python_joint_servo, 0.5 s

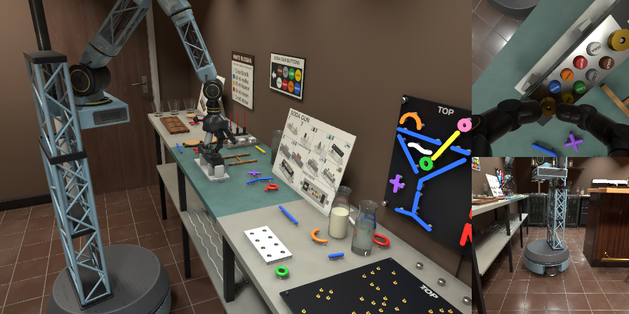R joints 48 36 5 123 -7 22 -64, 450 -370 1011, 0 0 -100, 89 46 1, 15, tips 0 -22 158, 30 118 163, 0 16 160, -30 124 158. Torso joints 680. Base. Camera -291 -1567 1554, 54 76 -37, 81 -58 0
arm.servo_j([0.838, 0.626, 0.091, 2.140, -0.129, 0.380, -1.125])
arm.gripper.move(0.015)
arm.move_thumb(0.000, -0.022, 0.158)
arm.move_index(0.030, 0.118, 0.163)
arm.move_middle(0.000, 0.016, 0.160)
arm.move_ring(-0.030, 0.124, 0.158)
torso.move(0.680)
base.move(0.000, 0.000, 0.000)

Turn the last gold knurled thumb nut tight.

arm.servo_j([0.640, 0.631, -0.147, 2.139, 0.246, 0.380, -0.420])
arm.gripper.move(0.000)
arm.move_thumb(0.000, -0.016, 0.156)
arm.move_index(0.030, 0.110, 0.168)
arm.move_middle(0.000, 0.008, 0.156)
arm.move_ring(-0.030, 0.110, 0.168)
